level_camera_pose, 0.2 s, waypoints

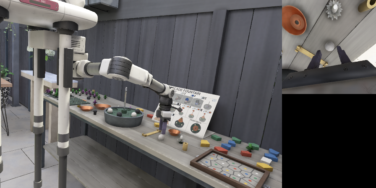R 164 388 1088, 0 100 0, 15 0 -99, 52. Base. Camera 446, 2 17 98, 99 -11 0
R541597522500600500515500401052 B500500500

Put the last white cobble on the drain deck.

R541599522500600500514500401052
